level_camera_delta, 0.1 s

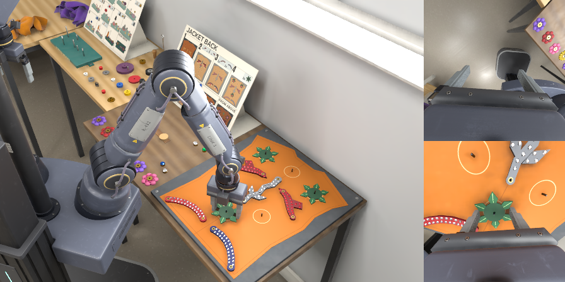R 45 1055 834, 0 100 0, 93 0 -37, 68. L -667 827 1230, 0 100 0, 96 0 -29, 110. Base. Camera 1086, 0 68 74, 100 0 0

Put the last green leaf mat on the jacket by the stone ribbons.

R500505500500500500490 L500500500 B500500500
